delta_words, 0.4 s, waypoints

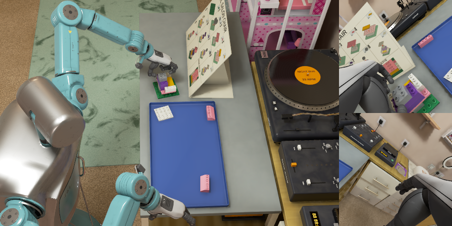R 27 1251 599, 0 100 0, 98 0 -18, 96, tips 15 -12 123, 21 106 124, 4 106 125. L -4 1411 1339, 2 100 -1, -98 2 -21, 34, tips 15 -13 109, 16 -81 111, 6 -44 74. Base. Camera 1500, 1 78 63, 100 -2 0

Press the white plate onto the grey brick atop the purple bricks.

R right 0 L right 1 up 25 near 30 ccw 2 tipleft 1 open 1t500499500i500500500m500500500 B500500500
